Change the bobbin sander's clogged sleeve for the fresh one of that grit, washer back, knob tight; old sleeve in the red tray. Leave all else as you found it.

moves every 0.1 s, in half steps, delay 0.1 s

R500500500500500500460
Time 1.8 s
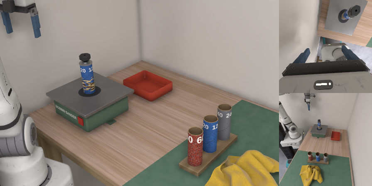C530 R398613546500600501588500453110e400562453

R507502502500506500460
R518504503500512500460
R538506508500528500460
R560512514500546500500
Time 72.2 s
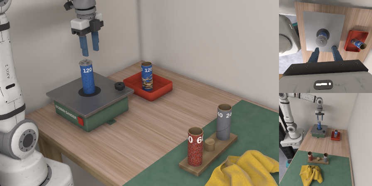C530 R453637556500600500556500583044e403561478

R601522502500438500500
R580552502500440500500
R554580501500448500510
R527598499500460500500
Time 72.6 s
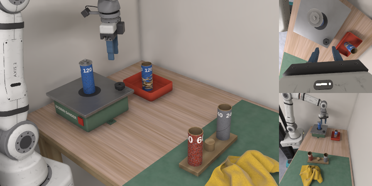C530 R471644557499600500517500599044e412562487

R508598500501472498500
R500578500501484498500
R498550501
R499524498
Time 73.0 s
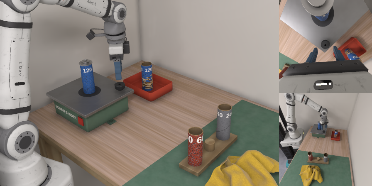C530 R473661557500600500499500600054e417564492

hold
hold
hold
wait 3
R501512502500500500496
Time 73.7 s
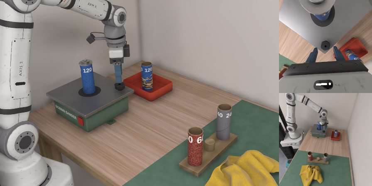C530 R473663557500600500500500600054e418564493

R501526502
R500540500
R500544500
R500538500
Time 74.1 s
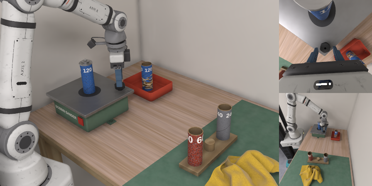C530 R473669557500600500500500600050e419565495

R500524500
R499512498
hold
R500500500
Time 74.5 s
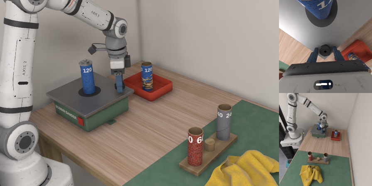C530 R473674557500600500500500600050e421566497

R500498500500500500477
hold
hold
hold
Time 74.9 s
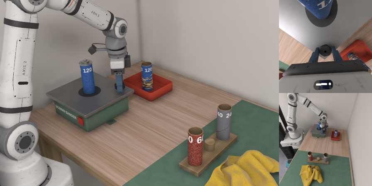C530 R473674557500600500500500600037e421566497

hold
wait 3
R500484500
R500464500
R500432500
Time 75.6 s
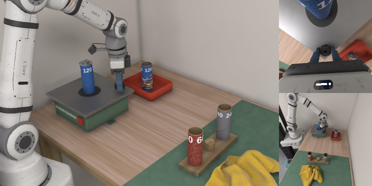C530 R473673557500600500500500600037e421566496

R500408500500496500500
R498392501500484500500
R494390500499470502500
R477396500499456502500
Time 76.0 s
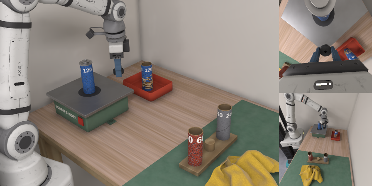C530 R473656557501600500495500600037e416564491

R456410500500444500500
R425440499500436500500
R402470499500432500500
R398492498501436502500
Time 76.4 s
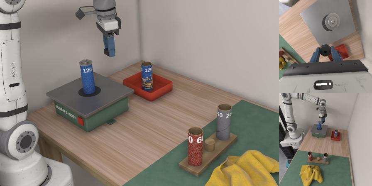C530 R462637557501600500454500589037e406561482

R406500498501444502500
R435510498499462502500
R465518500499480502500
R488520501501492502500
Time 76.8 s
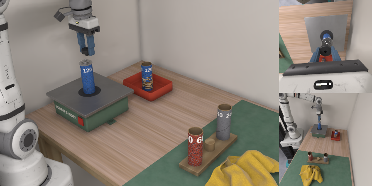C530 R446637556501600500428501569037e402561476

R496516501
R500512500
R500512500
hold
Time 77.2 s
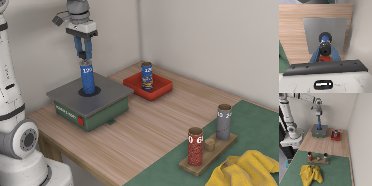C530 R444641557500600500425500566037e402561476

hold
R500502500500532500500
R500502500500566500500
R500502500499594498500
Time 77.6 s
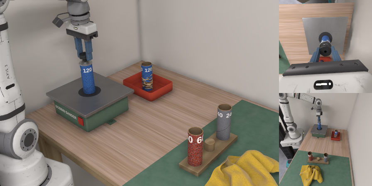C530 R444641556500600500430500571037e402561477

R498502501499608498500
R498502501498614499500
R498502501498616499500
R498502501498616499500
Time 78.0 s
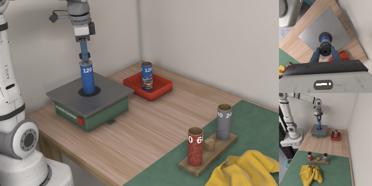C530 R444641556500600501493499600037e402561476

R499502502498616499500
R499502502498614499500
R499502502498616501500
R499502502498616501500
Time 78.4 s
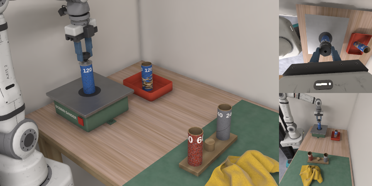C530 R444642556500600501567499574037e402561476

R499502502498616501500
R499502502498614501500
R501502502498616501500
R501502502498616501500
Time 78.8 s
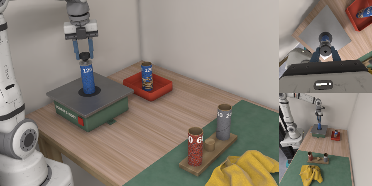C530 R444642556500600501600500493037e402561476

R501502502498616501500
R501502502498616501500
R501502502498616501500
R501502502498616501500
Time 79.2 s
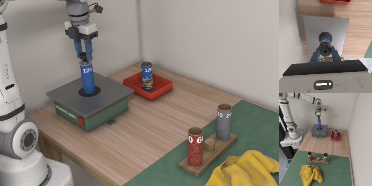C530 R444642556500600501564500423037e402561476

R501502502498614501500
R502502501498614501500
R502502501498616501500
R502502501498616501500
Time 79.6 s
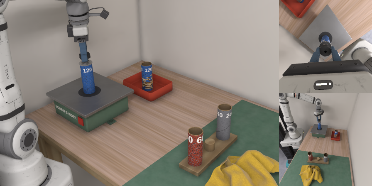C530 R444642556500600501500501400037e402561476

R502502501498616501500
R502502501498616501500
R502502499498616501500
R502502499498616501500
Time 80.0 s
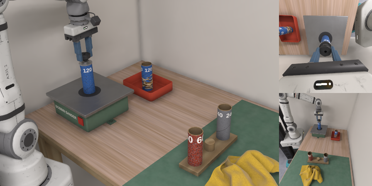C530 R444642556500600500428501431037e402561476

R500502500498612501500
R500502500498602501500
R500502500498586501500
R500502500498552501500
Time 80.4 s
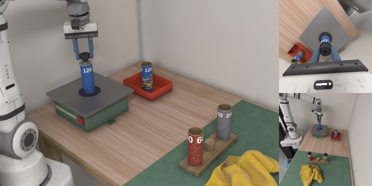C530 R444642557500600501400500501037e402561476

hold
hold
hold
R500502500498500501510
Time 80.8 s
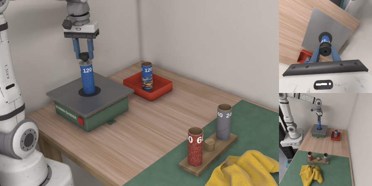C530 R444642557500600500403500524037e402561477

R500502500500500500509
R500502500
hold
R500500500498482501500
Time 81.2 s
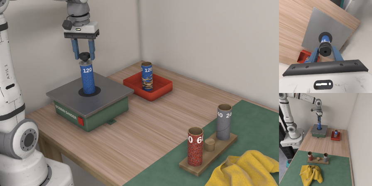C530 R444642556500600501403500525046e402561477

R500500500498452501500
R500500500500422500500
R500498500502402501500
R500498500501392502500
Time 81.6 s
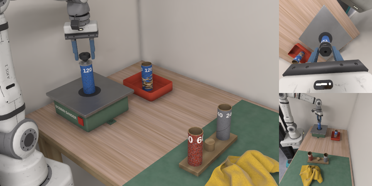C530 R444642557500600500401500486046e402561477

R500500500500390500500
R500500500500388500500
R500500500500388500500
R500500500501388502500
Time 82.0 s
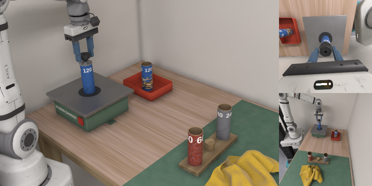C530 R444642557500600500439500421046e402561477

R500500500501388502500
R499498498501388502500
R500498500500388500500
R500500500500388500500
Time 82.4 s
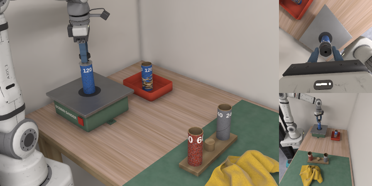C530 R444642556500600500513500401046e402561477

R500500500500388500500
R500500500501390502500
R500500500501390502500
R500500500500388500500
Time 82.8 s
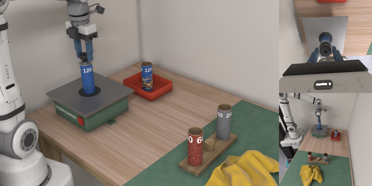C530 R444642557500600500579500439046e402561477

R500500500500388500500
R500498500500388500500
R500498500501388502500
R500500500501388502500
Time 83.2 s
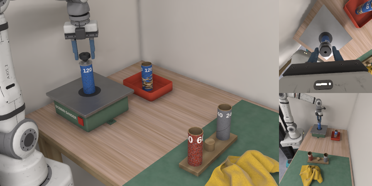C530 R444642557500600500599500513046e402561477

R500500500500388500500
R500500500502388499500
R500498500502388499500
R499500498501388502500
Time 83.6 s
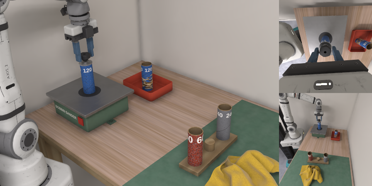C530 R444642557500600500560500580046e402561477

R500500500500388500500
R500500500500390500500
R500498500500390500500
R500500500501392502500
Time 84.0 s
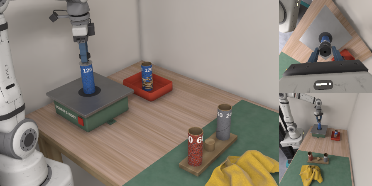C530 R444642556500600500487500599046e402561477

R500500500501396502500
R500500500500418500481
R500498500500450500500
R500500500500478500500
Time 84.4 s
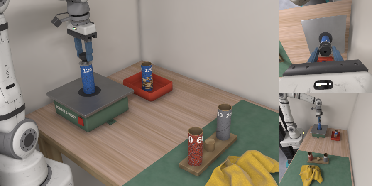C530 R444642557500600500429500571046e402561477

R500500500500492500500
hold
hold
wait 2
R500500500500532500500
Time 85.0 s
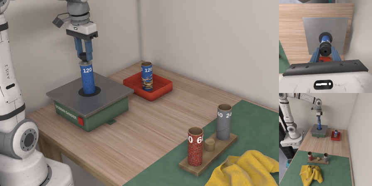C530 R444642556500600500425500566037e402561477

R500500500500566500500
R500500500500592500500
R500500500499604498500
R498500501499610498500
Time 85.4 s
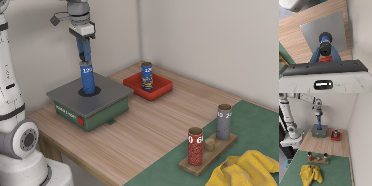C530 R444642556500600500455500589037e402561477

R498500501499612498500
R498500501499612498500
R499500502499612498500
R499500502498612499500
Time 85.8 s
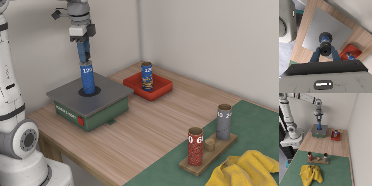C530 R444642556500600500531500595037e402561476

R499500502498612499500
R499500502498612499500
R499500502498612499500
R501500502498612501500
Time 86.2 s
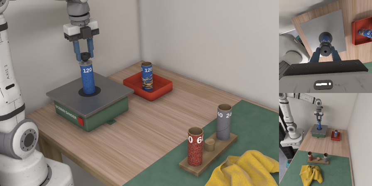C530 R444642556500600500589500545037e402561476

R501500502498612501500
R501500502500612500500
R501500502500612500500
R501500502498612501500
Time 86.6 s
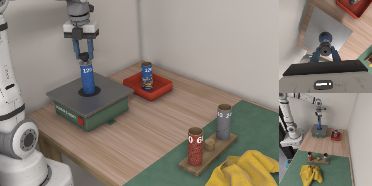C530 R444642556500600500595500469037e402561476

R501502502499612498500
R501502502499612498500
R501502502498612501500
R501502502498612499500
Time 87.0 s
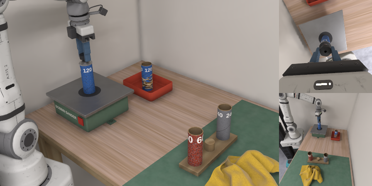C530 R444642556500600500545500411037e402561476

R502502501498612499500
R502502501498612499500
R502502501498612499500
R502502501498612499500
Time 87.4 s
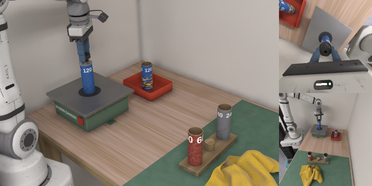C530 R444642556500600501468501405037e402561476

R502502499498612499500
R502502499498612499500
R500502500498610499500
R500502500498606501500
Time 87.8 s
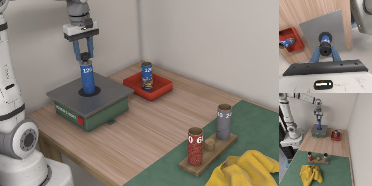C530 R444642556500600501410501456037e402561476

R500502500498596501510
R500502500498566501509
R500502500498530501500
R500500500498482501500
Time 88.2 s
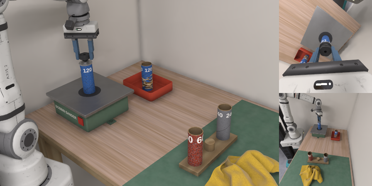C530 R444642557500600501402500518043e402561476

R500498500500442500500
R500498500500412500500
R500500500501396502500
R500500500501388502500
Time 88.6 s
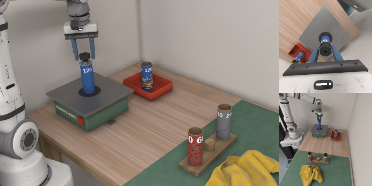C530 R444642557500600500403501478046e402561477

R500500500500388500500
R499500498500388500500
R500500500500388500500
R500500500501388502500
